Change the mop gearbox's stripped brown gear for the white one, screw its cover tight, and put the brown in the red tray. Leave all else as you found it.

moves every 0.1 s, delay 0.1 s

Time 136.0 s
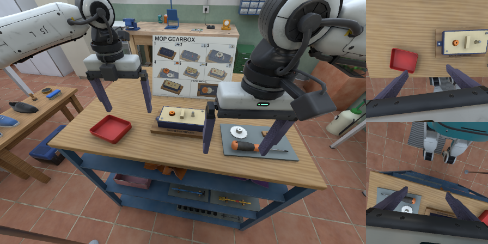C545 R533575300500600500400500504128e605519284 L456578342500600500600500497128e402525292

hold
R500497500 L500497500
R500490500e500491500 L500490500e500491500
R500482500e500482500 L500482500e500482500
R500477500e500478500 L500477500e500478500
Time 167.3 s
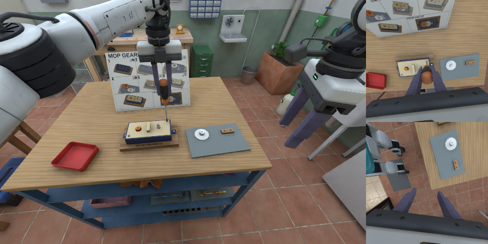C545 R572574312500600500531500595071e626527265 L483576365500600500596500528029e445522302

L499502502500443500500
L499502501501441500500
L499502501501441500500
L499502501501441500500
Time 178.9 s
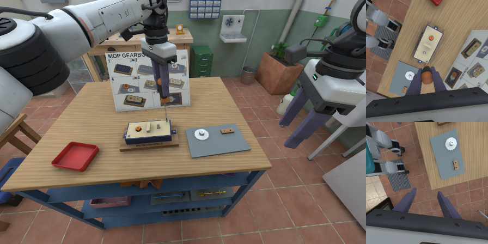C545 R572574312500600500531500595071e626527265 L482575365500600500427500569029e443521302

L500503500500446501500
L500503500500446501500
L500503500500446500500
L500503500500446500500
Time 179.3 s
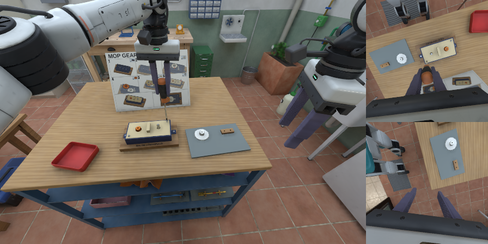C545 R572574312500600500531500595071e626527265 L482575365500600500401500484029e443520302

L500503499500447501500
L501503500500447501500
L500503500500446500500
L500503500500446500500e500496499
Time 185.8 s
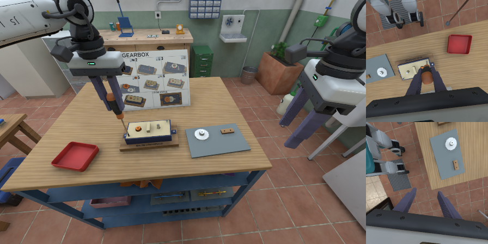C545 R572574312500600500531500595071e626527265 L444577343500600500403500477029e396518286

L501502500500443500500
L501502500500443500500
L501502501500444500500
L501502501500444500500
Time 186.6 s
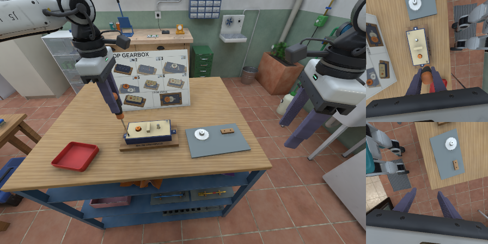C545 R572574312500600500531500595071e626527265 L445577343500600500514500401029e397514286

hold
L500500500
L500498500500504500500
L500498500500524500500
L500499499500546500500e499502500
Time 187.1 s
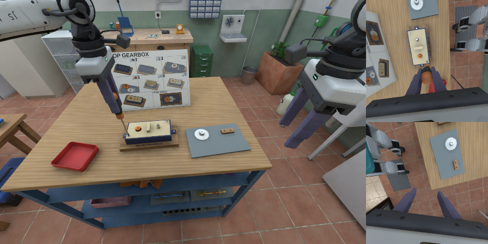C545 R572574312500600500531500595071e626527264 L445576343500600500506500400029e397515286

L499500499500556500500
L499499500500558500500
L499499500500558500500
L499500500501558500500
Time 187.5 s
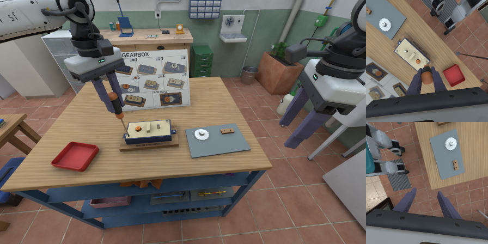C545 R572574312500600500531500595071e626527265 L445576343500600500429500429029e396517286

L499500500501557500500e499502500
L499500500500557500500
L499500501500558500500
L500500501500558500500
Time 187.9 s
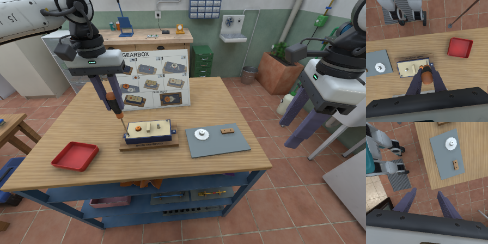C545 R572574312500600500531500595071e626527265 L444576343500600500400500510029e396518286

L500499501500558500500
L500500501500558500500
L500500501500558500500e501500501
L500500501500558500500
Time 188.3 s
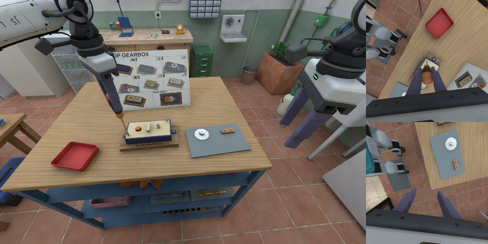C545 R572574312500600500531500595071e626527265 L444576344500600500445500583029e396520287

L501499501500558500500
L501500501500558500500
L501500501500557500500
L501500500500557500500
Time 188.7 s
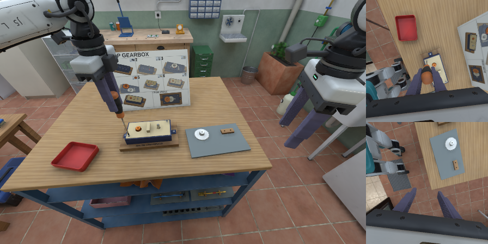C545 R572574312500600500531500595071e626527265 L445576344500600500530500595029e396522288

L501500500500558500500
L501500500500558500500e500500500
L501500500500558500500
L501500499500554500500
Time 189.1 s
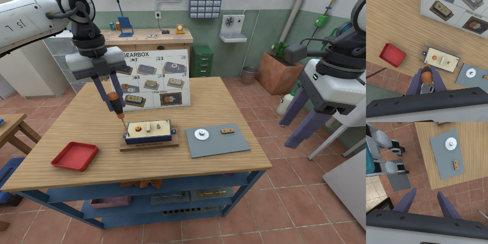C545 R572574312500600500531500595071e626527264 L445576344500600500593500537029e397523288

L500502499500533500500
L500503500500507500500
L500503500500477500500
L500503501500453500500
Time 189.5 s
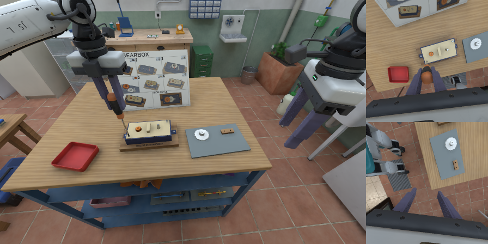C545 R572574312500600500531500595071e626527265 L445577344500600500600500504029e397524289

L499502501500444500500
L499502500500442500500e499496498
L499502500500441500500
L499502500500441500500
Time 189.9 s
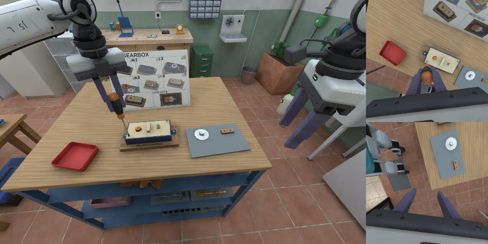C545 R572574312500600500531500595071e626527265 L445577344500600500564500577029e397522288

L499502500500441500500
L499502500500441500500e498496497
L499502499500441500500
L499502499500441500500
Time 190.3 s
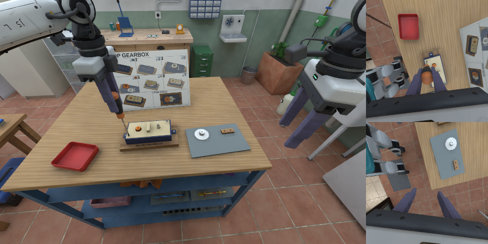C545 R572574312500600500531500595071e626527265 L444576344500600500480500598029e396521288

L499502499500441500500
L499502499500441500500
L500502499500441500500e499495498
L500502499500441500500
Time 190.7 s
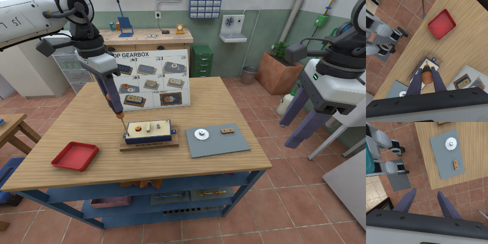C545 R572574312500600500531500595071e626527265 L444576343500600500411500546029e396519287

L501502499500441500500
L501502500500442500500
L501502500500442500500e502493499
L501502500500441500500
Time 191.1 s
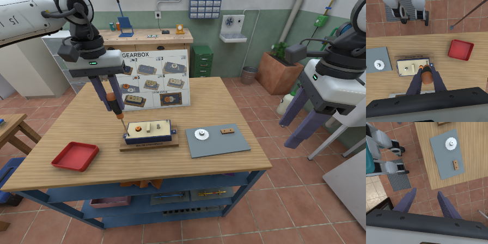C545 R572574312500600500531500595071e626527265 L445576343500600500408500460029e396517286

L501502500500441500500
L501502501500441500500
L501502501500441500500
L500502501500446500500
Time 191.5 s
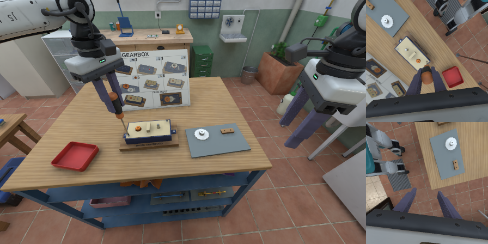C545 R572574312500600500531500595071e626527265 L445576343500600500473500404029e397515286

L500502501500466500500
Le501496499
hold
L500503500500499500500
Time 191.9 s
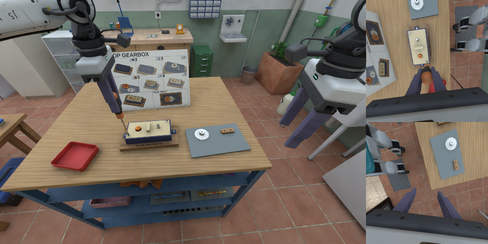C545 R572574312500600500531500595071e626527265 L445576343500600500514500401029e397514286

hold
hold
L500500500
L500498500500504500500
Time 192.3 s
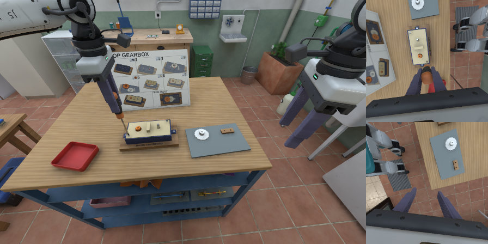C545 R572574312500600500531500595071e626527265 L445576343500600500514500401029e397514286

L499498500500525500500
L499498499500547500500
L499500499500556500500
L499500500500557500500
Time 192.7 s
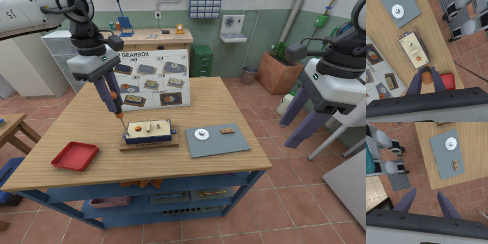C545 R572574312500600500531500595071e626527265 L445576343500600500456500410029e396515286

L499500500500558500500
L499500500500558500500e500501501
L499500501500558500500
L499500501500558500500
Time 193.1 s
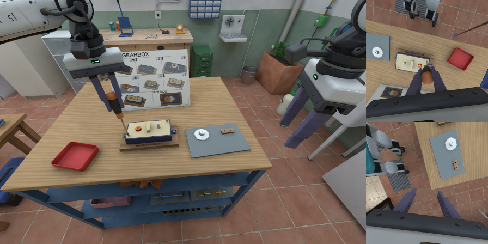C545 R572574312500600500531500595071e626527265 L444576343500600500403500477029e396517286

L499500501500557500500
L499499501500557500500
L500500501500558500500
L500500501500558500500
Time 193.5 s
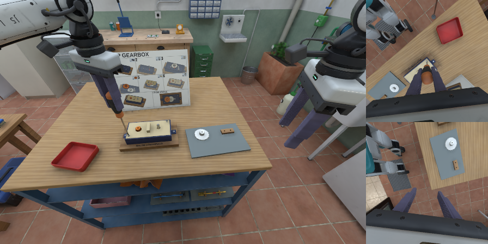C545 R572574312500600500531500595071e626527265 L444576343500600500421500561029e396520287

L500500501500558500500e500501500
L500500501500558500500
L501500501500558500500
L501500501500558500500
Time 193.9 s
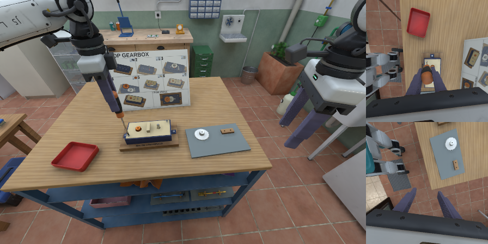C545 R572574312500600500531500595071e626527265 L444576344500600500486500599029e396521287

L501500500500558500500
L501500500500558500500
L501500500500558500500e500500500
L501499500500557500500
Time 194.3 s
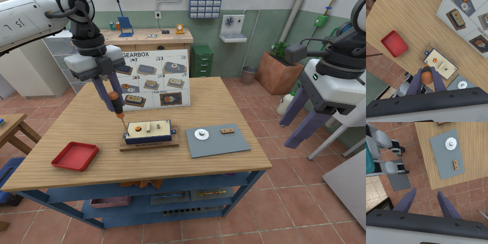C545 R572574312500600500531500595071e626527265 L445576344500600500576500565029e397523288

L501499500500557500500
L501501499500554500500
L501502499500534500500
L500504500500507500500
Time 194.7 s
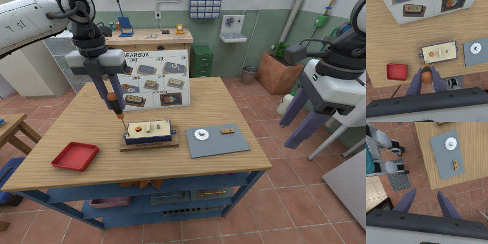C545 R572574312500600500531500595071e626527264 L445576344500600500600500501029e397524288

L500503501500477500500
L499503501500453500500
L499502501500443500500e499496498
L499502500500442500500
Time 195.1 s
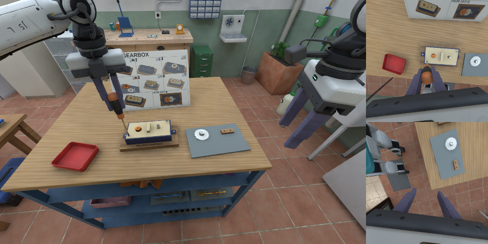C545 R572574312500600500531500595071e626527265 L445576344500600500585500553029e397523289

L499502500500441500500
L499502500500441500500
L499502500500441500500
L499502500500441500500e498496497
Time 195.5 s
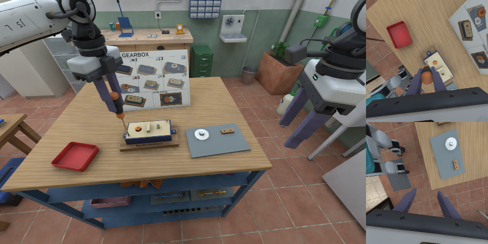C545 R572574312500600500531500595071e626527265 L445576344500600500513500599029e397522288

L499502499501441500500
L499502499501441500500
L499502500500441500500
L499502500500441500500
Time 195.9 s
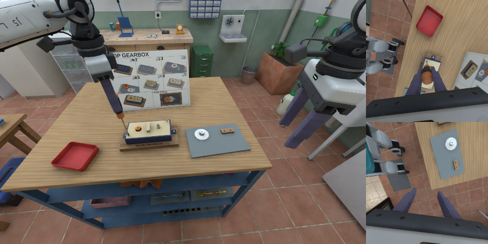C545 R572574312500600500531500595071e626527265 L444576344500600500431500573029e396521287

L500502499500441500500e499493497
L500502499500441500500
L500502499500441500500
L500502500500442500500
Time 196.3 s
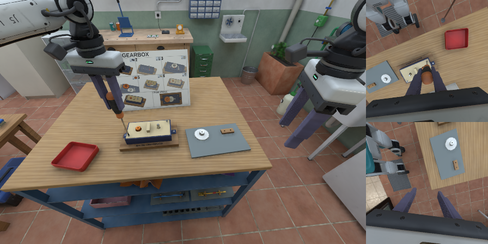C545 R572574312500600500531500595071e626527265 L444576343500600500400500503029e396518287

L500502500500442500500
L501502500500441501500
L501502500500441501500
L501502500500441500500e502492499
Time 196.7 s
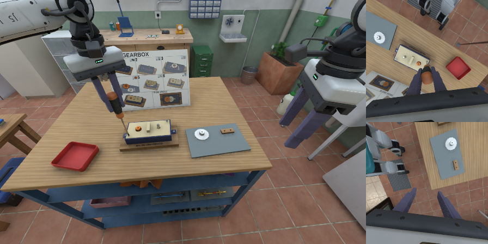C545 R572574312500600500531500595071e626527265 L445576343500600500443500418029e396517286

L500502501500441500500
L500502501500446500500
L500502501500466500500
hold
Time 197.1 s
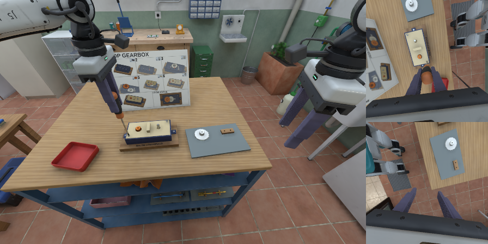C545 R572574312500600500531500595071e626527265 L445576343500600500512500401029e397514286

hold
L500502500500499500500
hold
hold
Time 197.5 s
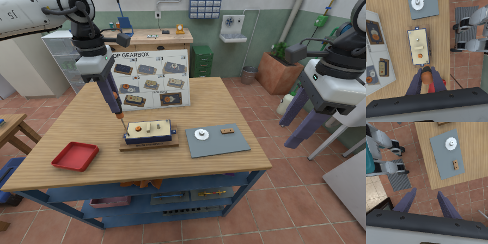C545 R572574312500600500531500595071e626527265 L445576343500600500514500401029e397514286

L500500500
L500498500500504500500
L500498500500525500500
L499499499500547500500
L499500499500556500500
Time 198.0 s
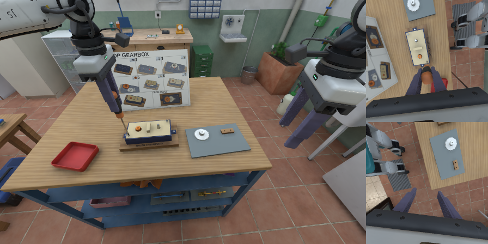C545 R572574312500600500531500595071e626527264 L445575343500600500498500400029e397515286

L499499500500557500500
L499499500500558500500e499502500
L499500500500558500500
L499500500500558500500
